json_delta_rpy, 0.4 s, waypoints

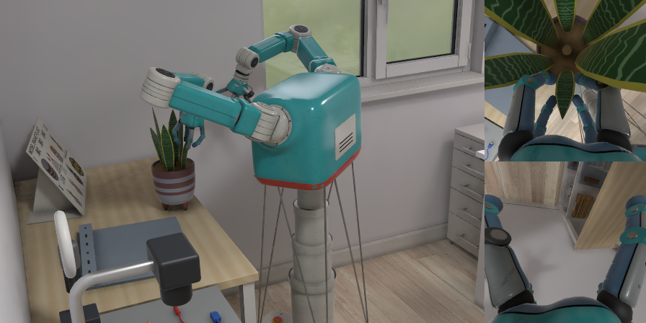R 418 -195 256, 35 9 -93, 89 27 37, 126, tips 0 -94 107, 94 0 109, 0 95 109, -95 0 109. L 359 205 254, 31 3 -95, 60 -78 17, 41, tips 0 27 122, 26 0 123, 0 -27 122, -25 0 123. Base. Camera -779 1820 920, 47 -81 -35, -88 -48 -5

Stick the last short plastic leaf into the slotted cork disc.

{"right": {"position": {"x": -0.1, "y": 0.0, "z": 0.0}, "rotation": {"roll": -0.1, "pitch": 0.1, "yaw": 0.2}, "thumb": {"thumb_x": 0.0, "thumb_y": -0.5, "thumb_z": 0.1}, "index": {"index_x": 2.3, "index_y": 0.0, "index_z": -1.9}, "middle": {"middle_x": 0.0, "middle_y": -0.5, "middle_z": 0.1}, "ring": {"ring_x": 0.5, "ring_y": 0.0, "ring_z": -0.4}}, "left": {"position": {"x": -1.7, "y": 0.0, "z": 6.2}, "rotation": {"roll": -0.3, "pitch": -0.1, "yaw": 0.0}, "grip": 0.33, "thumb": {"thumb_x": 0.0, "thumb_y": 0.2, "thumb_z": -0.2}, "index": {"index_x": 2.1, "index_y": 0.0, "index_z": 1.1}, "middle": {"middle_x": 0.0, "middle_y": -1.4, "middle_z": 0.5}, "ring": {"ring_x": -2.6, "ring_y": 0.0, "ring_z": 0.0}}, "base": {"forward": -0.2, "left": 0.0, "turn_left": 0.0}}
